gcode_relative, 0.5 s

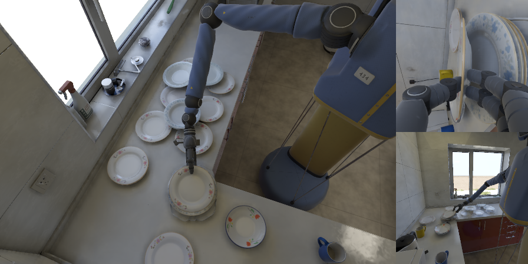R 768 -400 116, 63 69 -35, -24 -26 -94, 0, tips 0 -6 175, 15 16 176, -15 15 175. Base. Camera 1055 -37 1253, -35 -37 -86, -70 71 -2

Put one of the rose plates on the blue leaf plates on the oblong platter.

G91 G1 X-1.0 Y-0.3 Z-17.4 A-14.3 B12.4 C-1.6 S0.0
M100 (index) 0.0 -1.0 -1.1
M100 (middle) 0.0 -0.3 1.0
